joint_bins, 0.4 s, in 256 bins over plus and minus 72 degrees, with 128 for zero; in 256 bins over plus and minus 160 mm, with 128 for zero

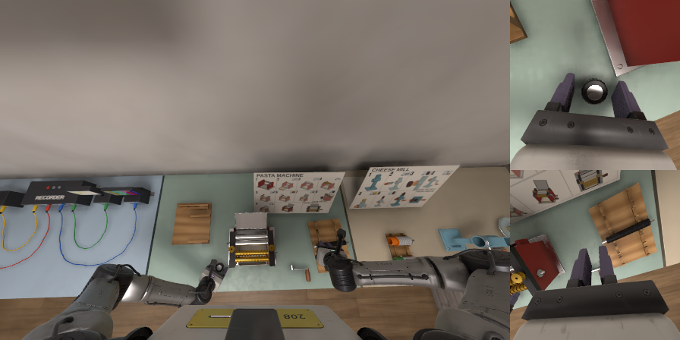R joints 30 62 -112 130 -12 -74 -69, 175 -287 1105, 39 -10 -92, -14 -99 4, 16. L joints 9 36 -113 85 -47 -54 -69, 70 179 908, 47 -25 -85, -48 -88 0, 62. Torso joints 752. Base. Head 0 69. Camera 216 0 1875, 36 0 -93, 0 -100 0

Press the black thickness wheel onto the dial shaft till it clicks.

128 128 128 128 128 128 128 43 128 127 128 126 128 129 129 59 128 128 128 128 128 128
